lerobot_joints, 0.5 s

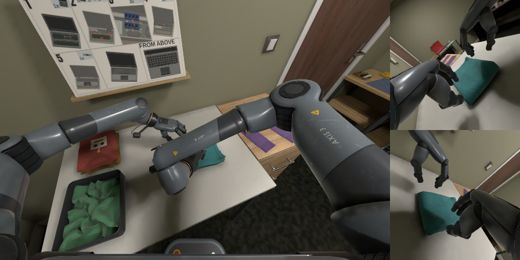R joints 88 22 -99 107 -137 101 -48, 436 9 92, 22 -14 -96, 89 -38 26, 36, tips 17 20 124, 26 73 125, 6 73 125, -15 73 121. L joints 53 56 -63 89 126 -50 -72, 559 88 84, 1 -29 -96, 0 96 -29, 36, tips 17 -21 124, 26 -73 125, 6 -73 125, -15 -74 121. Torso joints 738. Base. Head 0 49. Camera 128 0 640, 66 0 -75, 0 -100 0
{"right_j1.pos": 87.9, "right_j2.pos": 22.4, "right_j3.pos": -98.9, "right_j4.pos": 107.4, "right_j5.pos": -137.4, "right_j6.pos": 101.4, "right_j7.pos": -48.2, "right_grip.pos": 38, "right_thumb_x.pos": 16.9, "right_thumb_y.pos": 20.4, "right_thumb_z.pos": 123.6, "right_index_x.pos": 25.9, "right_index_y.pos": 73.3, "right_index_z.pos": 124.9, "right_middle_x.pos": 5.6, "right_middle_y.pos": 73.5, "right_middle_z.pos": 124.8, "right_ring_x.pos": -14.9, "right_ring_y.pos": 73.3, "right_ring_z.pos": 121.3, "left_j1.pos": 53.4, "left_j2.pos": 55.8, "left_j3.pos": -63.3, "left_j4.pos": 88.9, "left_j5.pos": 126.1, "left_j6.pos": -49.8, "left_j7.pos": -72.1, "left_grip.pos": 38, "left_thumb_x.pos": 17.1, "left_thumb_y.pos": -20.7, "left_thumb_z.pos": 123.6, "left_index_x.pos": 25.9, "left_index_y.pos": -73.1, "left_index_z.pos": 124.7, "left_middle_x.pos": 5.6, "left_middle_y.pos": -73.5, "left_middle_z.pos": 124.9, "left_ring_x.pos": -15.0, "left_ring_y.pos": -73.8, "left_ring_z.pos": 120.9, "t1.pos": 737.5, "forward.pos": 0.0, "left.pos": 0.0, "turn_left.pos": 0.0, "pan.pos": 0.0, "tilt.pos": 48.7}

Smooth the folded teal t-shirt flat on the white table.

{"right_j1.pos": 91.2, "right_j2.pos": 11.2, "right_j3.pos": -101.8, "right_j4.pos": 93.4, "right_j5.pos": -126.8, "right_j6.pos": 104.3, "right_j7.pos": -39.0, "right_grip.pos": 38, "right_thumb_x.pos": 17.0, "right_thumb_y.pos": 20.3, "right_thumb_z.pos": 123.6, "right_index_x.pos": 25.7, "right_index_y.pos": 73.1, "right_index_z.pos": 124.8, "right_middle_x.pos": 5.6, "right_middle_y.pos": 73.5, "right_middle_z.pos": 124.8, "right_ring_x.pos": -14.8, "right_ring_y.pos": 73.4, "right_ring_z.pos": 121.3, "left_j1.pos": 51.8, "left_j2.pos": 54.5, "left_j3.pos": -61.8, "left_j4.pos": 86.1, "left_j5.pos": 128.0, "left_j6.pos": -52.5, "left_j7.pos": -76.6, "left_grip.pos": 37, "left_thumb_x.pos": 17.2, "left_thumb_y.pos": -20.4, "left_thumb_z.pos": 123.6, "left_index_x.pos": 25.7, "left_index_y.pos": -73.2, "left_index_z.pos": 124.7, "left_middle_x.pos": 5.6, "left_middle_y.pos": -73.1, "left_middle_z.pos": 124.8, "left_ring_x.pos": -14.8, "left_ring_y.pos": -73.4, "left_ring_z.pos": 120.9, "t1.pos": 737.5, "forward.pos": 0.0, "left.pos": 0.0, "turn_left.pos": 0.0, "pan.pos": 0.0, "tilt.pos": 48.7}
